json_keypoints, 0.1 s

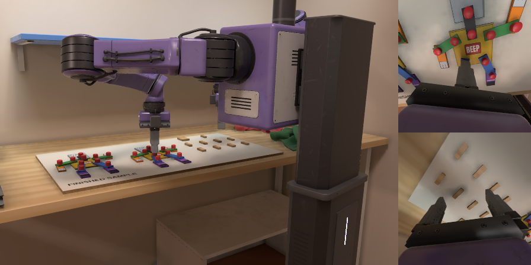R 419 -160 86, -1 0 -100, -70 71 0, 94. L 396 176 44, 0 0 -100, -50 -86 0, 0. Base. Camera -518 834 321, 72 -67 -19, -68 -73 1
{"right": {"points": [419.5, -160.2, 206.4, 458.7, -200.6, 86.1, 379.1, -119.5, 86.6]}, "left": {"points": [395.7, 175.7, 164.2, 390.8, 167.6, 44.1, 400.9, 184.8, 44.2]}, "base": [0.0, 0.0, 0.000]}

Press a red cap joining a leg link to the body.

{"right": {"points": [419.5, -160.2, 206.0, 458.7, -200.6, 85.8, 379.1, -119.6, 86.3]}, "left": {"points": [395.8, 175.7, 153.1, 390.9, 167.6, 33.0, 400.9, 184.8, 33.1]}}
